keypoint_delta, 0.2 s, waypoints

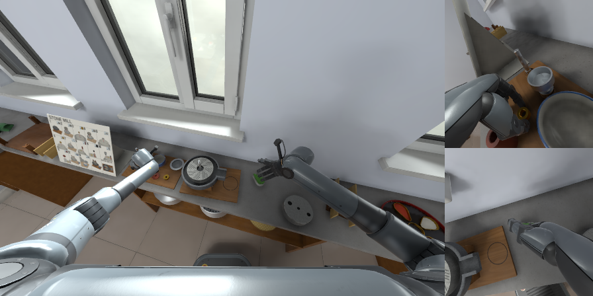R 156 601 349, -81 57 -10, 47 75 48, 9, tips 71 87 86, 30 110 119, 6 116 126, -18 109 121. L -463 757 486, 4 99 10, 94 0 -35, 11, tips 17 -26 124, 25 -65 125, 6 -44 75, -13 -40 67. Base. Head 0 50. Camera 782, 0 77 64, 100 0 0

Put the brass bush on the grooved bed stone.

R500500500t500500500i500500500r500500500 L500500500489501504510501496t500496500i500506500m500500500r500500500 B500500500 E501500
